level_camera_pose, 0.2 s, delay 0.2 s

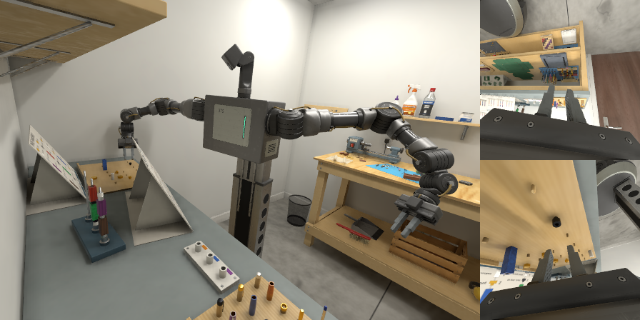R -643 414 1273, 29 78 -55, 89 0 46, 29. L 557 366 612, -61 74 -28, 35 -7 -93, 22. Base. Camera 1341, 3 28 96, 100 -9 0
R339604568529578445589500546029 L639592403439574472535493407022 B500500500

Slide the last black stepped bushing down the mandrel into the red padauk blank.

R337604576528579445589500546029
